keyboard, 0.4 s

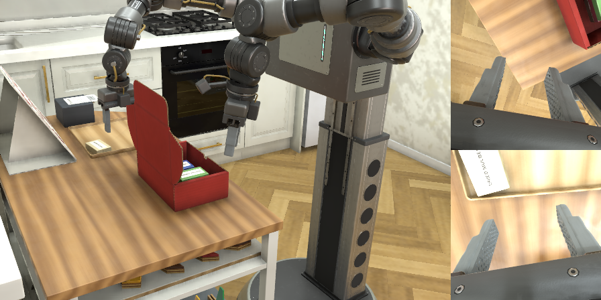R -314 560 1434, -5 100 7, 78 0 62, 66. L 20 456 1050, -14 99 4, 17 -1 99, 45. Base. Camera 657, 1 41 91, 100 -1 0

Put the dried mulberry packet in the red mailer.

R> a69 f10 w29 i1 q2 j1
